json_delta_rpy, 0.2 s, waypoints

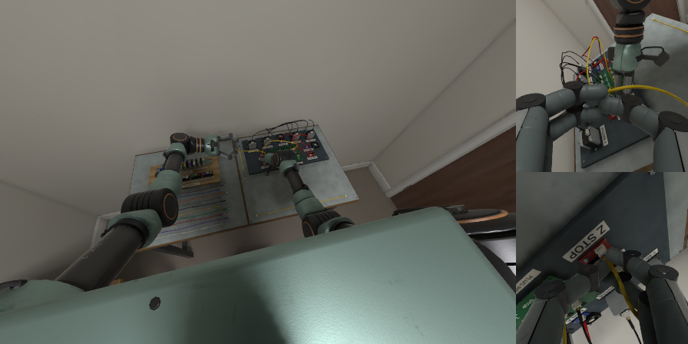R 615 -175 44, 54 14 -83, 44 79 42, 0, tips 0 0 144, 12 12 148, -12 4 147. L 605 -38 219, 0 -95 -31, -77 20 -61, 0, tips 0 5 129, 12 -3 131, -12 -3 131. Base. Camera 118 -14 812, 50 -11 -86, -22 -98 0

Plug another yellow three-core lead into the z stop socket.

{"right": {"position": {"x": -0.1, "y": -0.7, "z": 0.7}, "rotation": {"roll": -0.3, "pitch": 0.5, "yaw": 0.0}, "thumb": {"thumb_x": 0.0, "thumb_y": 7.0, "thumb_z": -3.0}, "index": {"index_x": 0.0, "index_y": -15.0, "index_z": -6.0}, "middle": {"middle_x": 0.0, "middle_y": -9.0, "middle_z": -3.9}}, "left": {"position": {"x": 0.6, "y": -0.5, "z": -0.5}, "rotation": {"roll": 0.0, "pitch": 0.1, "yaw": 0.0}, "thumb": {"thumb_x": 0.0, "thumb_y": -14.5, "thumb_z": -11.3}, "index": {"index_x": 0.0, "index_y": 12.2, "index_z": -8.1}, "middle": {"middle_x": 0.0, "middle_y": 12.1, "middle_z": -8.5}}, "base": {"forward": 0.1, "left": 0.0, "turn_left": 0.0}}
